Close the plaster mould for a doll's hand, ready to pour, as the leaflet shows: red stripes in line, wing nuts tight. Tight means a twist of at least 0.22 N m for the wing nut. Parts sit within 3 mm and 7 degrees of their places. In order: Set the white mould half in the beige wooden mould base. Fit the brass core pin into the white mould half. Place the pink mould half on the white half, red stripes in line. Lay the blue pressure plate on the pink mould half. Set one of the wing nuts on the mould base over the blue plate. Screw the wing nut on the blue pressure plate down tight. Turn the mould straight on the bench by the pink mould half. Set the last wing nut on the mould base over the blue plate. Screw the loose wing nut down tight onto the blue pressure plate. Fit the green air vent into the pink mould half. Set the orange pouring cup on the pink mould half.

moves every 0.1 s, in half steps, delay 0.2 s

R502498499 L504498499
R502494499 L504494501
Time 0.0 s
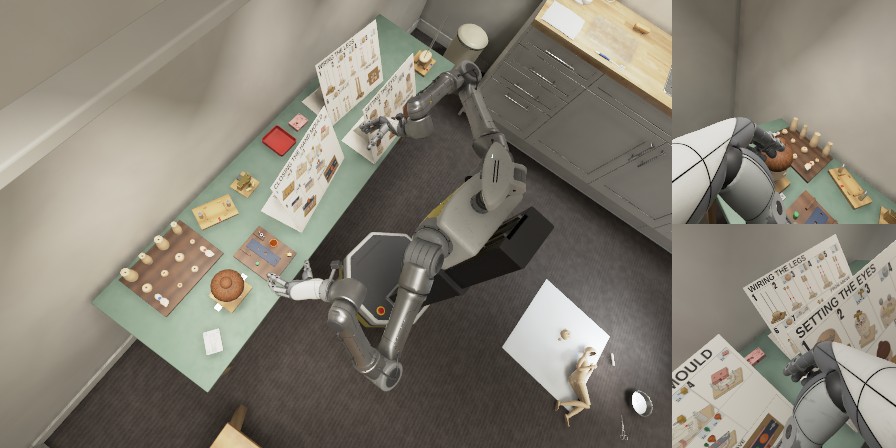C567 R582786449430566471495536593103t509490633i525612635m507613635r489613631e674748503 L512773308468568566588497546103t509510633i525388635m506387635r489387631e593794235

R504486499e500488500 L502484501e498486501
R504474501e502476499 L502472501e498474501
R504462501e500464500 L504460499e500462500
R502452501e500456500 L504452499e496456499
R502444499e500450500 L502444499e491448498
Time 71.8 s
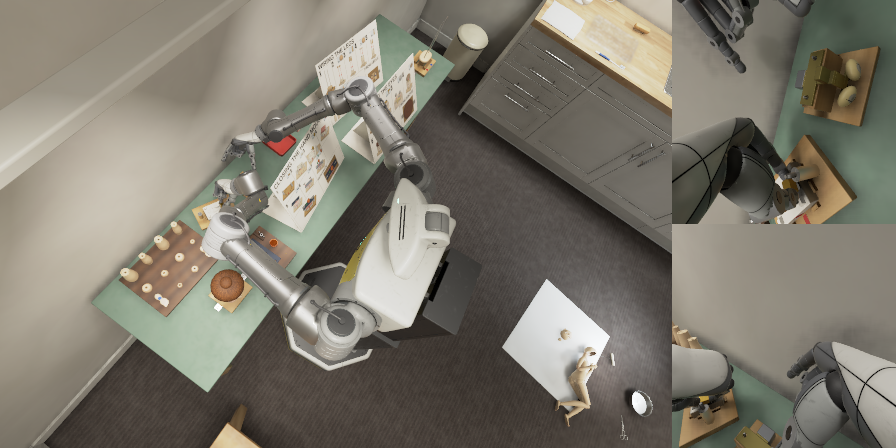C567 R460821424485580442403500524074t509490633i517612634m506547581r489543572e565731448 L447835386470583454559478422004t516464634i517437636m507451567r489453560e468731318

L500502500t500489496
L502502502t500488496
L502500502502500498500t500488496i501509497
L500500500507500491500t500488497
L495498497512498482500t500488496
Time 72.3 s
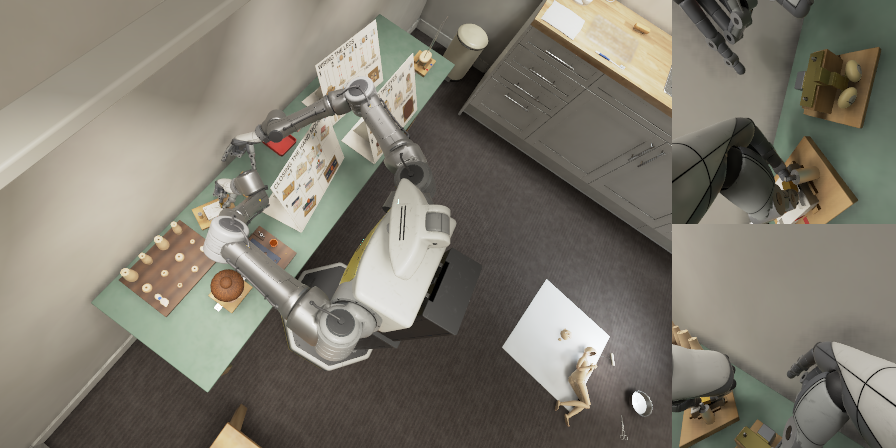C567 R460821424485580442403500524074t509490633i517612634m506547581r489543572e565731448 L447835387470583454559479422004t516465634i517438635m507451567r489453560e468734317

L495498493515498476500t500488497
L495500491517498475500t500488496
L495500491519498477500t500488496
L494502489520498481500t500488496
L496502488518498485500t500488497
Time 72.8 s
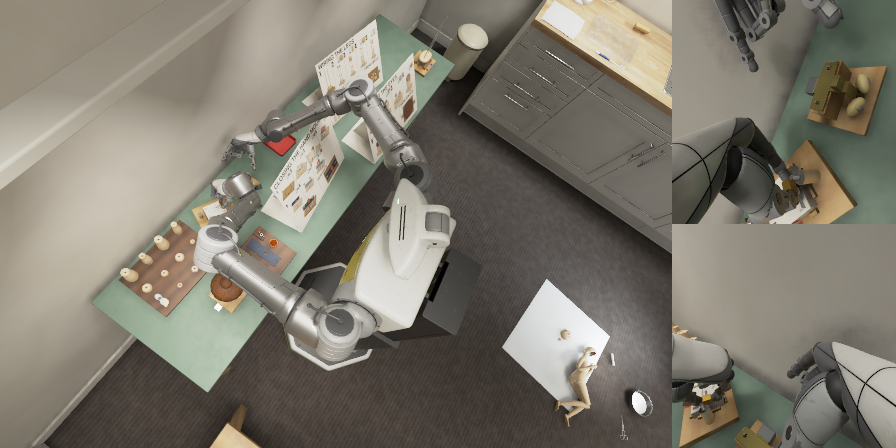C567 R460821424485580442403500524074t509490633i517612634m506547581r489543572e565731448 L447835387484592464557478420004t516465634i517438635m507451567r489453560e463733310

L499502490515500490500t500488497
L499502492509500493500t500488497
Lt500488496
Lt500488496
Lt500488496
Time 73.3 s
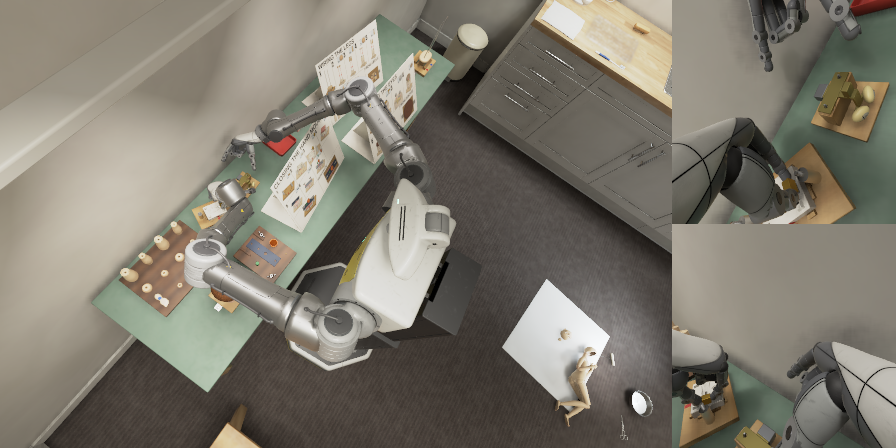C567 R460821424485580442403500524074t509490633i517612634m506547581r489543572e565731448 L446835386494597476555483418004t516465634i517437635m507451567r489453560e457735301

Lt500488496
Lt500488496
Lt500488497
Lt500488497e506494511
L501504496t500488497e508470527
Lt500488496e512452541
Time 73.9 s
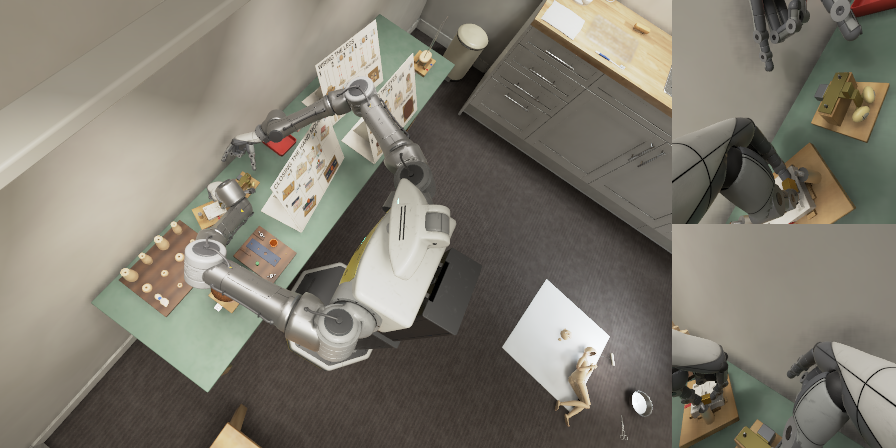C567 R460821424485580442403500524074t509490633i517612634m506547581r489543572e565731448 L446835386494597476555483418004t516464634i517437635m507451567r489453560e457735300

L501502496500500500500t500488496e515448548
Lt500488496e521446552
Lt500488497e528450555
Lt500488497e532458554
Lt500488497e526474539
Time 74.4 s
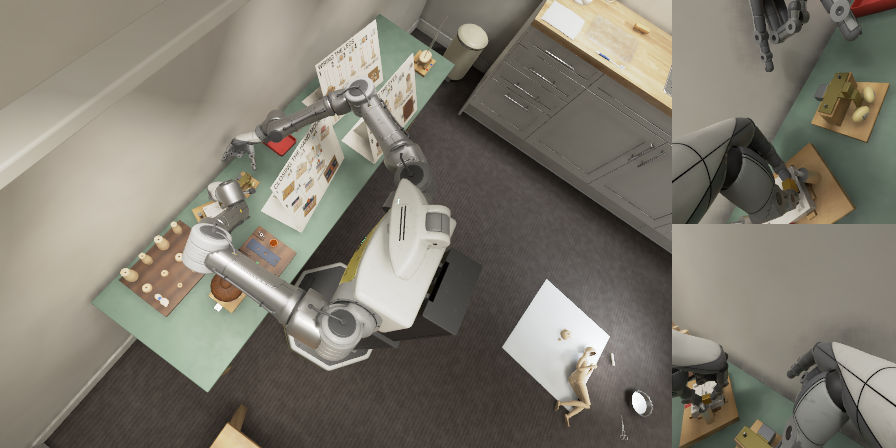C567 R460821424485580442403500524074t509490633i517612634m506547581r489543572e565732448 L446835386494597476555483418004t516465634i517438635m507451567r489453560e459723309

Lt500488496
Lt500488496
Lt500488496
Lt500488497
Lt500488497
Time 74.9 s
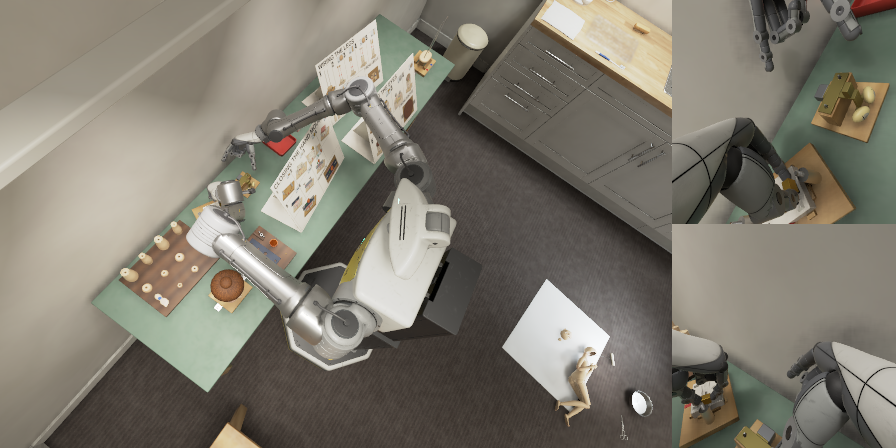C567 R460821424485580442403500524074t509490633i517612634m506547581r489543572e565731448 L446835386494597476555483418004t516465634i517438635m507451567r489453560e463716316

Lt500488497
L502496498497500505500t500487496
L504490497491500509500t500488496e515498518
L506490499486500516500t500488496e522504525
L508494501481500523500t500489496e531516534
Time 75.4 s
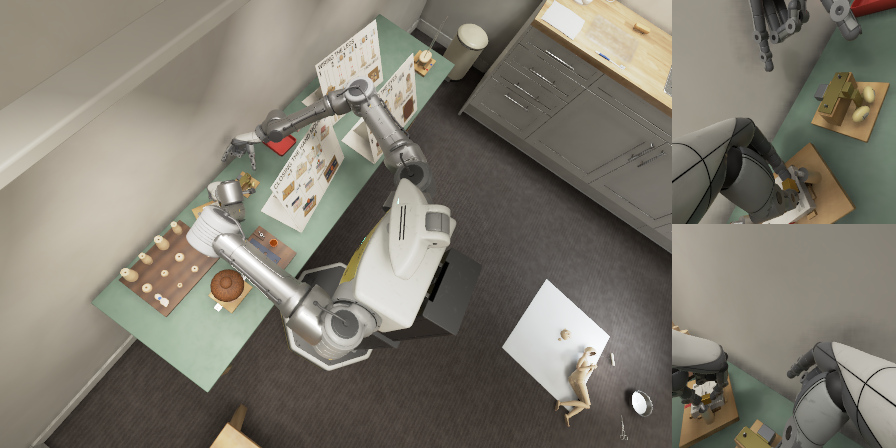C567 R460821424485580442403500524074t509490633i517612634m506547581r489543572e565731448 L446835386493597475555483418004t516464634i517437635m507451567r489453560e464716317

L510496501477500527500t499489497i502511497e538526541
L510498501476500528500t499489497e537534533
L510498501481500523500t499489497e532534528
L506498499488500516500t499489497e523528519
L504496497493500509500t499489496
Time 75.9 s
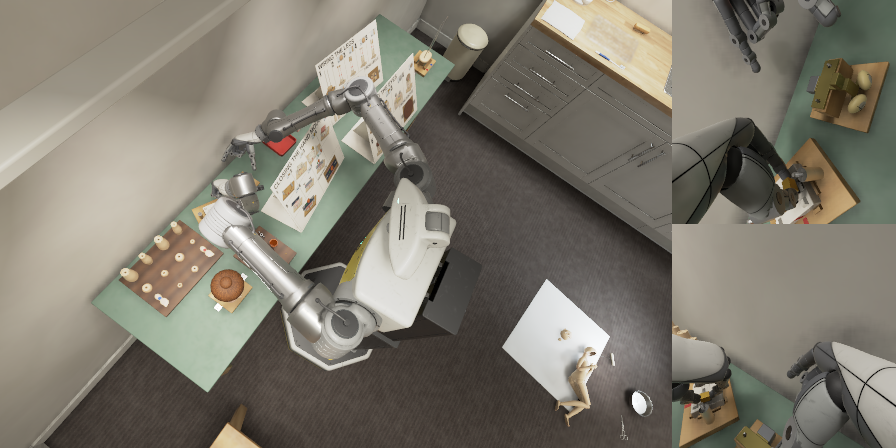C567 R460821424485580442403500524074t509490633i517612634m506547581r489543572e565731448 L447834386476588460559480422003t516463634i517436636m507451567r489453560e470718324

Lt499489496
Lt499489497
Lt499490497
Lt499490497
Lt499490497
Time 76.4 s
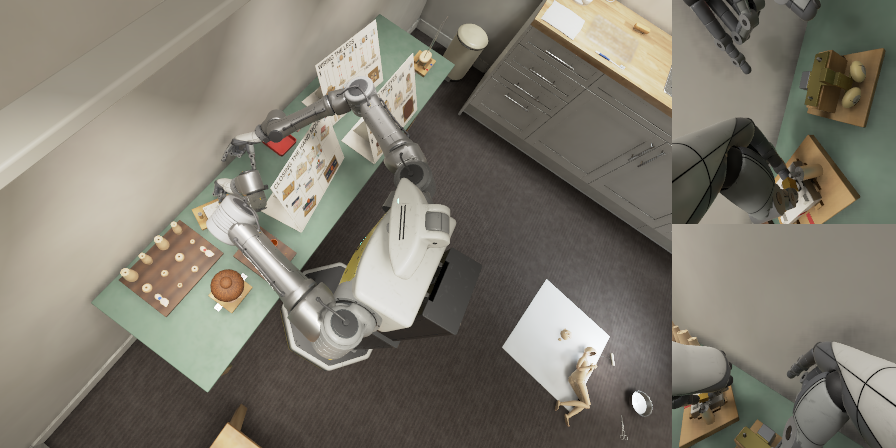C567 R460821424485580442403500524074t509490633i517612634m506547581r489543572e565731448 L447833386470583454560480423003t516463633i517436636m507451567r489453560e473721326

Lt499490497
Lt499490497
Lt499490497
Lt499490497
Lt499490497
Lt499490497
Lt499490497
Lt499490497
Lt499490497
Lt499490497i502512496
L502500498502502502500t499490497e497514494
L501504496505502503500t499490497e492522489
L501508494505500503500t499490497e495526491
L499508496t499490497e497526490
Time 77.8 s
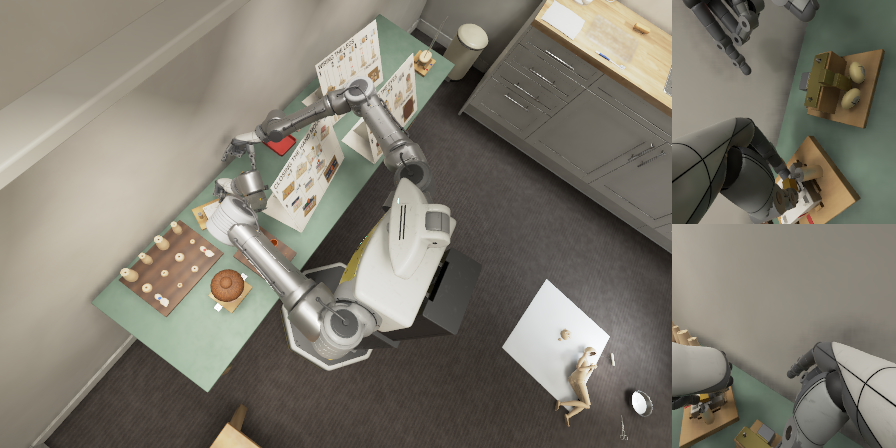C567 R460821424485580442403500524074t509490633i517612634m506547581r489543572e565731448 L448834386469584455560481422003t516463634i518436636m507451567r489453560e473721326

L500504498t499490497e497526490
Lt499490497e494526489
L502502498t499489497
L502502500t499489497e499522492
L504502501t499489497e499524490
